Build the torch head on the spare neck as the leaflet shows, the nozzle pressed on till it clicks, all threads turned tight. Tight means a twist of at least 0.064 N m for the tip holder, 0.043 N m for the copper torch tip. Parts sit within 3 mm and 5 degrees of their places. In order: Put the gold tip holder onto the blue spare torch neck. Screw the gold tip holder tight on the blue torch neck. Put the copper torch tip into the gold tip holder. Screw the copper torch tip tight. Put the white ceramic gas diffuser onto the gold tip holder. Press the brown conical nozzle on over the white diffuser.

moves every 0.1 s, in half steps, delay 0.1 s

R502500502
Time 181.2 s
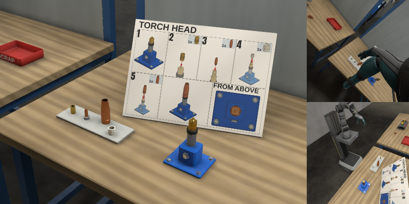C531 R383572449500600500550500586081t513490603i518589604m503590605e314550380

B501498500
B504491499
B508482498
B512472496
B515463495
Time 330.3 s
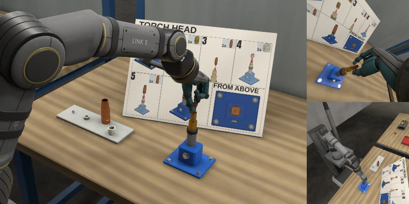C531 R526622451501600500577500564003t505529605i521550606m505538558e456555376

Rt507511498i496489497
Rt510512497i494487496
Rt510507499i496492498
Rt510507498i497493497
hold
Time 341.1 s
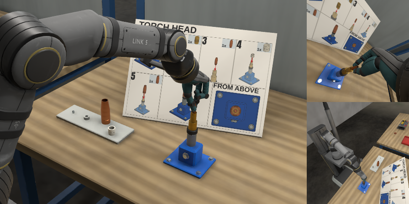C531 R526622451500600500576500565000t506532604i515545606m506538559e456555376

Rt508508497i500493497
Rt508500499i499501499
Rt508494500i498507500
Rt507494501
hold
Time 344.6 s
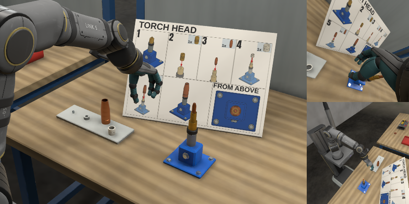C531 R493626467500600500577500564037t513515605i520564606m505564605e445552381

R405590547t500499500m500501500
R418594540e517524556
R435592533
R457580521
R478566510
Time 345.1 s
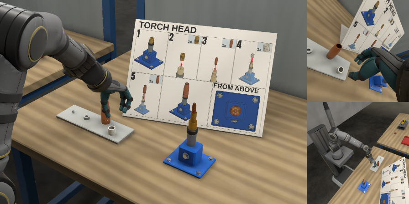C531 R475644477500600500577500564036t513515605i520564606m505564605e447556392

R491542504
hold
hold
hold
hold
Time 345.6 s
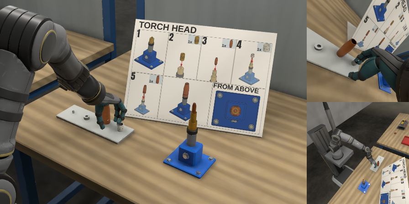C531 R472653479500600500577500564036t513515605i520564606m505564605e448559397

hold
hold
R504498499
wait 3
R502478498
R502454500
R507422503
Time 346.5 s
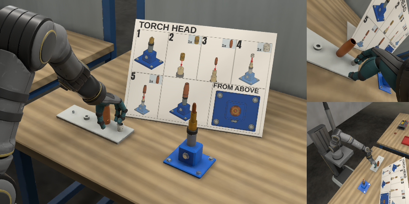C531 R472653478500600500577500564036t513515605i520564606m505564605e448559397

R512410510
R528436519
R536482528
R533536524
R522568516
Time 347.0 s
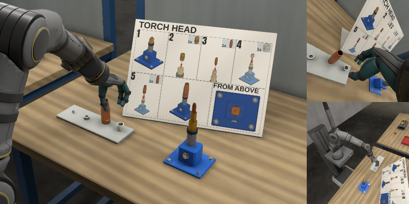C531 R475640481500600500577500564036t513515605i520564606m505564605e448557393

R507574505
R502564500
R500540500
hold
hold
